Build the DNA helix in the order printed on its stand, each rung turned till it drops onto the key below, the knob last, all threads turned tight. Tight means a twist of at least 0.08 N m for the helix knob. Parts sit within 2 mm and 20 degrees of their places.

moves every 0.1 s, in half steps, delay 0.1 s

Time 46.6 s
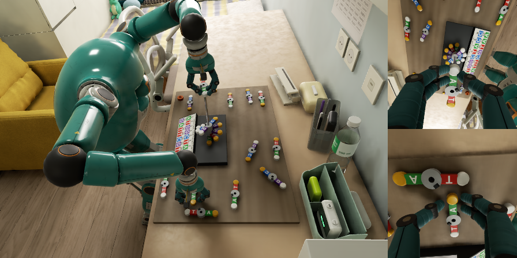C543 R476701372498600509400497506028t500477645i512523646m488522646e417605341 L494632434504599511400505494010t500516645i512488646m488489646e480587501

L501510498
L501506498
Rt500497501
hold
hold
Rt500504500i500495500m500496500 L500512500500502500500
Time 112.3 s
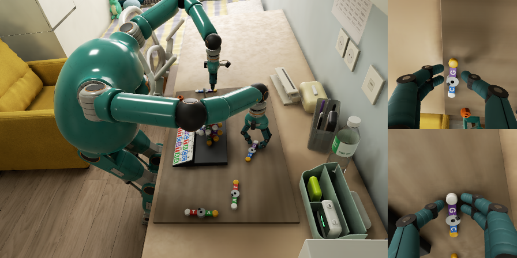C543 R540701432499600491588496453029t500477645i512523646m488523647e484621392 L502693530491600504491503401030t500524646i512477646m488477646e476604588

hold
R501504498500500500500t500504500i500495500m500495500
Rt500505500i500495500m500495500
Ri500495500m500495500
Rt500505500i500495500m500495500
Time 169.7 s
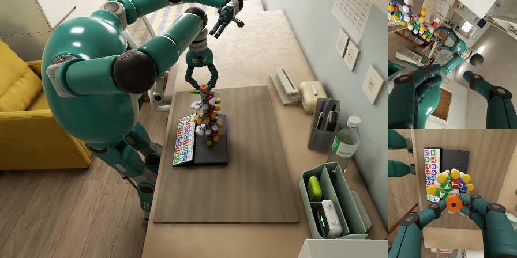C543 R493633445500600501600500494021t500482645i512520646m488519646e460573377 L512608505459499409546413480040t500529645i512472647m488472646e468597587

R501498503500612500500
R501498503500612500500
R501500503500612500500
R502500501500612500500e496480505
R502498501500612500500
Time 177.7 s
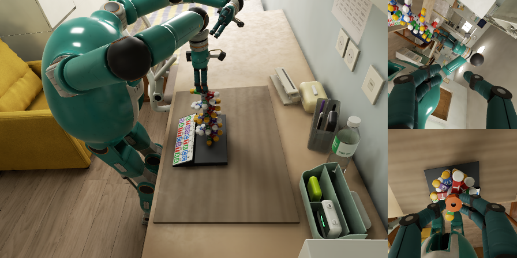C543 R494634445500600500483500401021t500481645i512520647m488519647e458566380 L512608504459499409546413480040t500529645i512472647m488472646e468597587

R500500500500496500500t500501500i500499500m500499500
R500500500500494500500t500499500i500501500m500501500
R502500501500490500500t500498500i500503500m500503500
R500500500500478500500t500496500i500504500m500504500
R500500500500462500500t500494500i500505500m500506500
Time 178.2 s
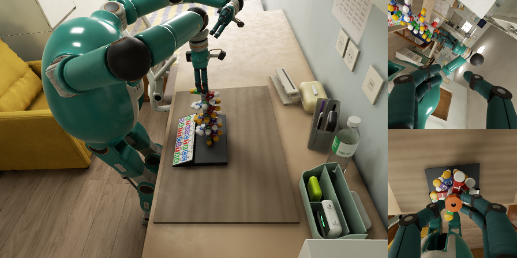C543 R494634445500600501491501400026t500479646i512522647m488521647e458566380 L512608505459499409546413480040t500529645i512472647m488472646e468597587

R500500500500438500500i500503500
R500500500500410500500
R498500499500390500500e503512497
R498500499500384500500m500500499
R499500497500382500500
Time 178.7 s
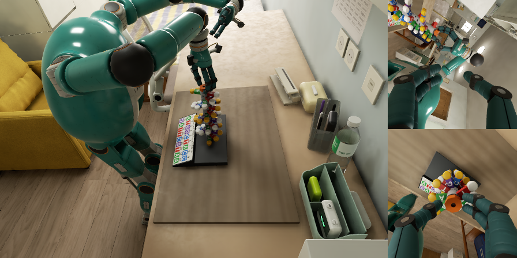C543 R494634445500600501563500423035t500473646i512526647m488526647e459569379 L512608505459499409546413480040t500529645i512472647m488472646e468597587

R501502498500382500500
R501502498500384500500e503512499
R501500498500384500500
R501498498500384500500
R501502498500382500500
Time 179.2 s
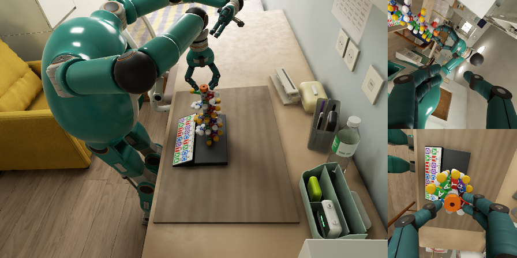C543 R494634445500600501597500523035t500473646i512526647m488526646e460573378 L512608505459499409546413480040t500529645i512472647m488472646e468596587

R501500498500382500500e503512499
R500500500500384500500
R500500500500384500500
R502502501500384500500e504512499
R503500499500384500500
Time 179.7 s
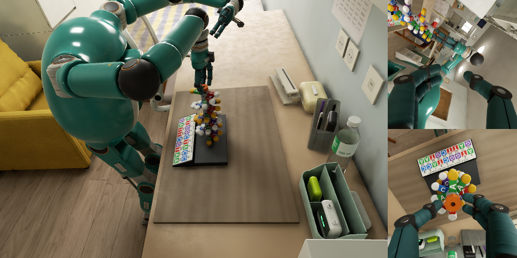C543 R494634445500600501523499597035t500473646i512526647m488526646e461578377 L512608505459499409546413480040t500529645i512472647m488472646e468596587

R503498499500384500500
R502500501500382500500e504510501
R499500502500384500500
R500500500500384500500
R502500501500382500500
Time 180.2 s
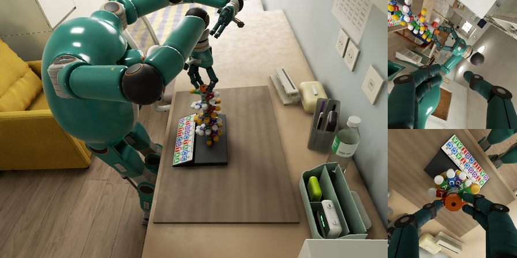C543 R495634445500600501423499564035t500473646i512526647m488526646e462581377 L512608505459499409546413480040t500529645i512472647m488472646e468597587

R502500501500408500500e501506503
R499500502500456500500
hold
hold
hold
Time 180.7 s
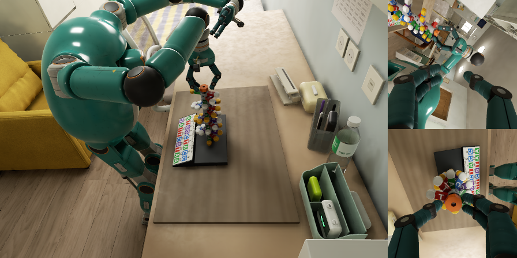C543 R495634445500600500401499516035t500473646i512526647m488526646e462583377 L512608505459499409546413480040t500529645i512472647m488472646e468596587

Rt500505500i500494500m500496500
hold
Rt500505500i500494500m500496500
Rt500505500i500494499m500496500
Rt500505500i500499499m500496500
Rt500505500m500496500
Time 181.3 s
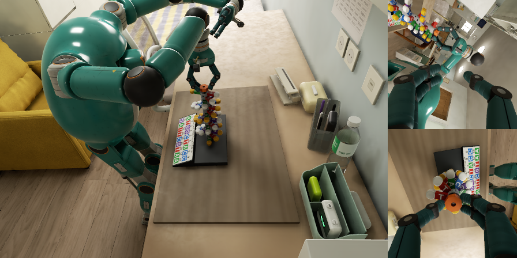C543 R495634445500600500401500516025t500479646i512521647m488521646e462583377 L512608505459499409546413480040t500529645i512472647m488472646e468596587

Rt500500499m500495500
Rt500505498i500494499m500497499
Rt500509497i500490498m500494498
Rt500510497
R501500498500526500500m500494498
R501500498500570500500t500510497
R499500497500602500500i500491497
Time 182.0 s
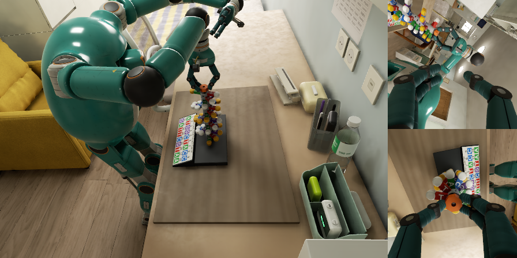C543 R495634445500600501403499524021t500481645i512520647m488519646e462583377 L512608505459499409546413480040t500529645i512472647m488472646e468596587

R499500497500612500500m500493498e495484496
R497500497498612499500t500511496i500490497
R496500499498614499500t500512495i500489496m500491497
R496500499500614500500t500513495i500488496
R496500499502612501500e494484498
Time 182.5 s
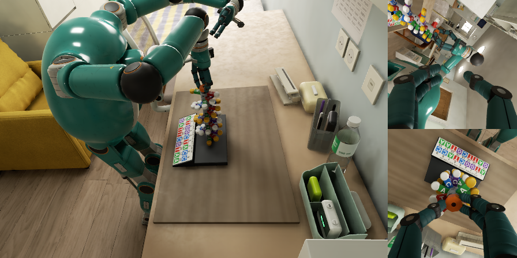C543 R494634444500600500460500591021t500481646i512520647m488519646e461580377 L512608505459499409546413480040t500529645i512472647m488472646e468597587

R496500501500612500500
R497500501500614500500
R497500501500612500500
R497500503500612500500e495482503
R497500503500614500500
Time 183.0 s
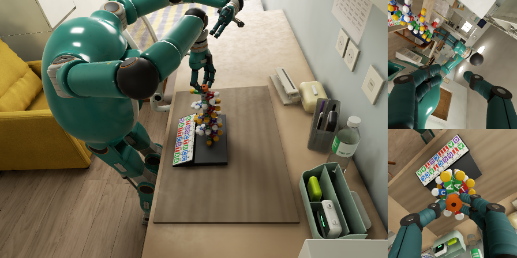C543 R494634444500600501569499572021t500482645i512520647m488519646e460577377 L512608505459499409546413480040t500529645i512472647m488472646e468597587

R499500504500614500500
R499500504500612500500
R499500504500612500500e496482505
R501500504500612500500
R501500503500612500500
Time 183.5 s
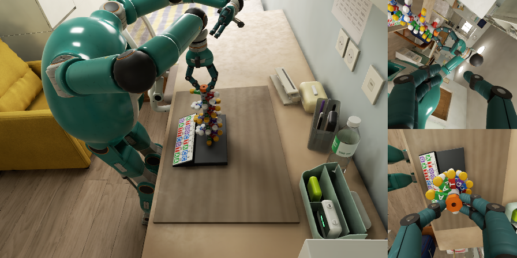C543 R494634445500600500596500473021t500482645i512520647m488519646e459572378 L512608504459499409546413480040t500529645i512472647m488472646e468596587

R501500503500614500500
R501500503500614500500e496480505
R501500503500612500500
R504500501500612500500
R502500501500588500500
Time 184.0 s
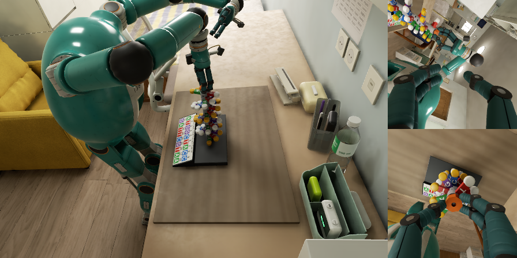C543 R494634445500600500533500406021t500482645i512520647m488519646e459568379 L512608504459499409546413480040t500529645i512472647m488472646e468597587

R502500501501542498500
hold
R500500500500500500500
hold
Rt500506498i500494499m500495499
R500500500500498500500t500501500i500499500m500500501
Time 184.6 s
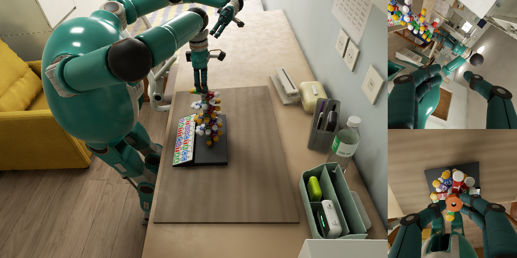C543 R494634445500600500483500401021t500482645i512520647m488519646e458567380 L512608505459499409546413480040t500529645i512472647m488472646e468597587

R499500502500494500500t500498500i500501500m500502500
R499500502500488500500t500497500i500503500m500503500
R500502500500478500500t500496499i500503499m500504499
R500500500500464500500t500494500i500505500m500505500e500500500
R500500500500438500500i500504500m500505500
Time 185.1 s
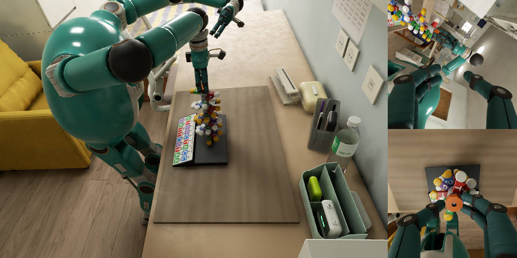C543 R494634446500600500497500400028t500478645i512524647m488523646e458567380 L512608505459499409546413480040t500529645i512472647m488472646e468597587

R500500500500408500500i500501500m500502500
R499500497500390500500
R501500498500384500500e502514494
R501500498500384500500
R499500497500382500500
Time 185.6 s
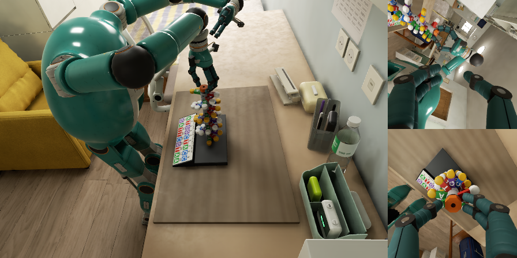C543 R494634445501600500578500438035t500474646i512526647m488526647e459570379 L512608505459499409546413480040t500529645i512472647m488472646e468596587

R499502497500382500500e503514497
R501500498500382500500
R501498498500384500500
R501500498500384500500
R501500498500382500500e504512499
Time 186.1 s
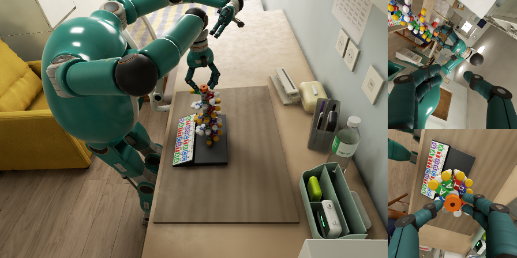C543 R494634445500600501590499543035t500474646i512526647m488526647e460575377 L512608505459499409546413480040t500529645i512472647m488472646e468597587

R503500499500382500500
R503500499498384499500
R502500501498384499500e504510501
R500500500500382500500
R500500500500382500500
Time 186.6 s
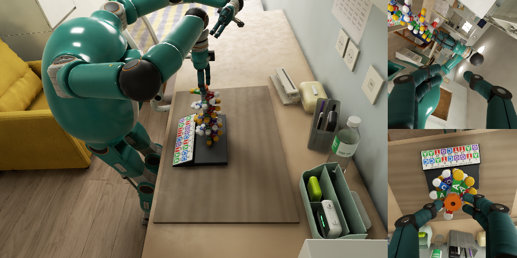C543 R494634445500600500502500600035t500474646i512526647m488526647e461579377 L512608505459499409546413480040t500529645i512472647m488472646e468597587

R502502501500384500500e504512501
R502502501500384500500
R500500500500384500500
R500500500498382499500e503510503
R502500501498382499500
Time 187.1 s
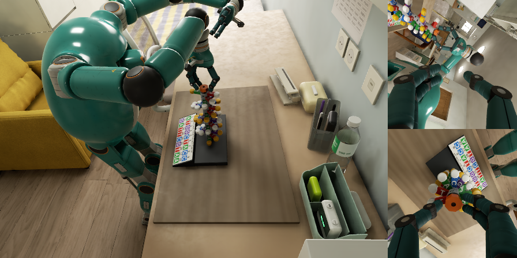C543 R495634445500600501411500546035t500474646i512526647m488526647e462583377 L512608505459499409546413480040t500529645i512472647m488472646e468597587

R501498503500384500500
R499502502500410500500
R500500500500456500500
hold
hold
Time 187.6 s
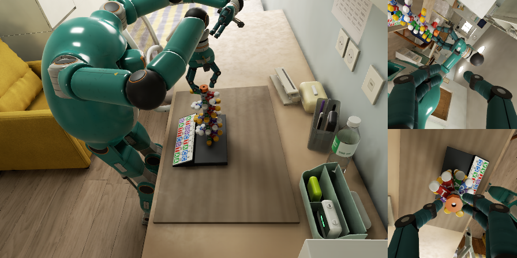C543 R495634445500600501404500473035t500474646i512526647m488526647e463585377 L512608505459499409546413480040t500529645i512472647m488472646e468597587

hold
Rt500505500i500494500m500495500
hold
Rt500505500m500495500
Rt500505500i500494500m500495500
Rt500505500i500494500m500499500
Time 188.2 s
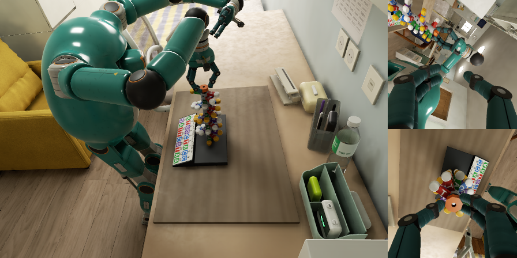C543 R495634445500600500404500473025t500479646i512520647m488521647e463585377 L512608505459499409546413480040t500529645i512472647m488472646e468597587

Rt500501500i500499500
Rt500505498i500496498m500496498
Rt500510496i500493497m500491497
Ri500492497
hold
R500500500500526500500e498490499
R500500500500572500500
R500500500500602500500i500492498
R500500500500610500500
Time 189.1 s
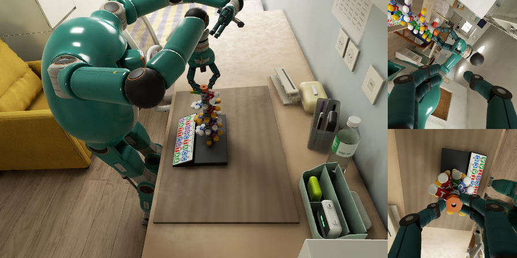C543 R495634445500600500400500498022t500481645i512519647m488521646e462584377 L512608505459499409546413480040t500529645i512472647m488472646e468597587

R500500500500612500500t500511496i500491497m500490497e496484499
R500500500500614500500t500512495i500490496
R500500500500614500500t500513495m500489497
R500500500501614498500i500490497
R500500500501614498500e494484498
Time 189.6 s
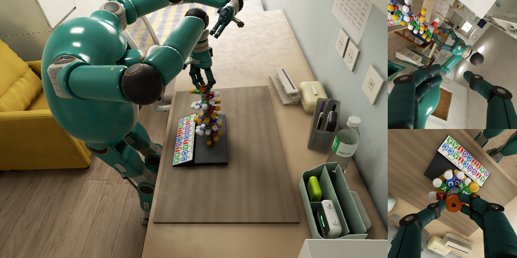C543 R494634444500600500441500581021t500481645i512518646m488520646e462581377 L512608505459499409546413480040t500529645i512472647m488472646e468597587

R500500500500614500500
R502500501500612500500
R502500501500612500500e496484501
R502500501500614500500
R502500501500614500500
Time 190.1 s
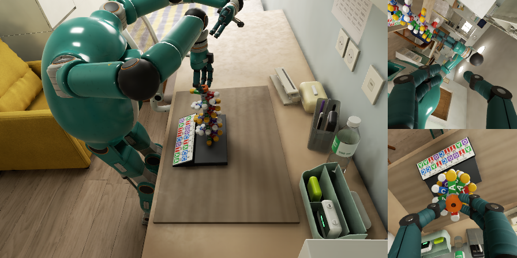C543 R494634444500600500552500585021t500481645i512518646m488520646e460577377 L512608505459499409546413480040t500529645i512472647m488472646e468597587

R502500501500614500500
R502500501500614500500e495482503
R502500501500614500500
R503500499500612500500
R503500499500612500500
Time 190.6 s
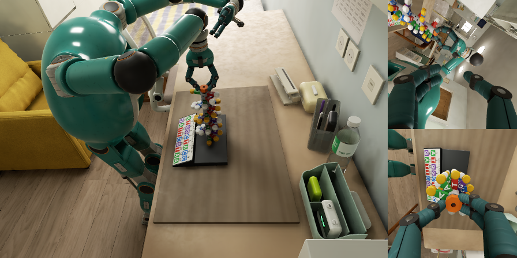C543 R494634445500600501600500494021t500481645i512518647m488520646e460573378 L512608505459499409546413480040t500529645i512472647m488472646e468596587

R503500499498614499500e496480505
R503500499498614499500
R503500499500614500500
R501500498500588500500
R498500499500542500500
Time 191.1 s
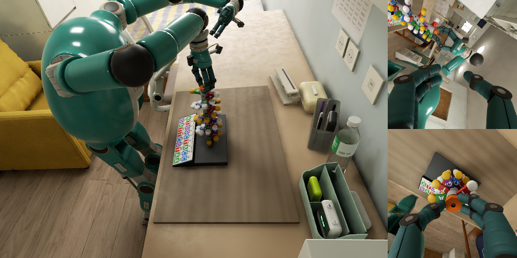C543 R494634445500600501543500410020t500481645i512517646m488520646e459569379 L512608505459499409546413480040t500529645i512472647m488472646e468596587

Ri500494498
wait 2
R496498499t500507498i500497499m500494498
Rt500499500i500499500m500499500
Rt500498500i500502500m500501500
R496494499t500497500i500503500m500503500
R496480499t500497500i500504500m500504500
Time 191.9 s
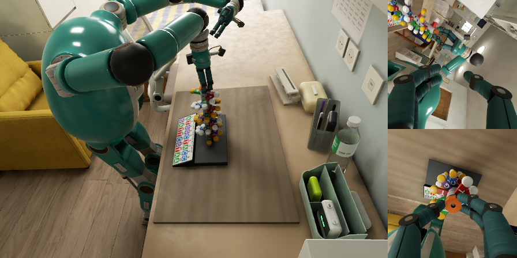C543 R495634445501600501525500403023t500479646i512516647m488521647e459569379 L512608505459499409546413480040t500529645i512472647m488472646e468596587

R498464499t500493500i500510500m500508500
R500446500t500486500i500518500m500514500e490472505
R500436500i500515500m500511500e489466507
R499440502m500507500
R499456502
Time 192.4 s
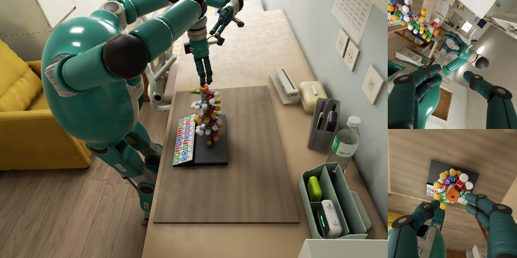C543 R494622445501600501525500403049t500467646i512532647m488533647e456563380 L512608505459499409546413480040t500529645i512472647m488472646e468596587

R500472500i500501500
hold
hold
hold
hold
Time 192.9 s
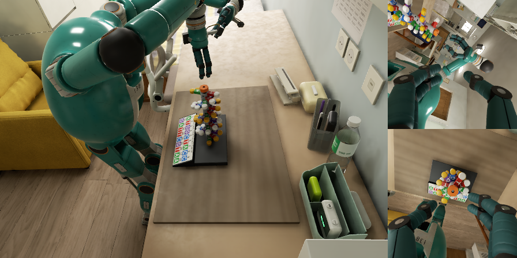C543 R494616445500600501526500403055t500464646i512536647m488535647e456561380 L512608505459499409546413480040t500529645i512472647m488472646e468597587

hold
hold
hold
hold
hold
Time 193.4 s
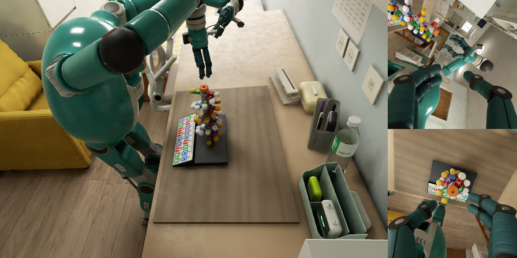C543 R494616445500600501526500403055t500464646i512536647m488535647e456561380 L512608505459499409546413480040t500529645i512472647m488472646e468597587

done
